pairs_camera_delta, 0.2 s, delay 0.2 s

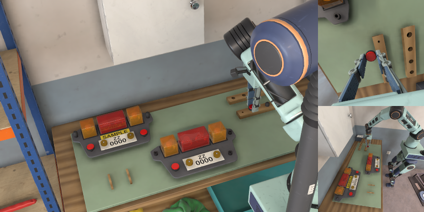R 376 -8 1658, 8 75 66, -30 -61 73, 30. Base. Camera 1187, -8 -76 -64

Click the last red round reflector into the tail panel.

position x=-50 y=+56 z=-71 rotation rx=-0.6 ry=+0.1 rz=-0.1 grip=-10
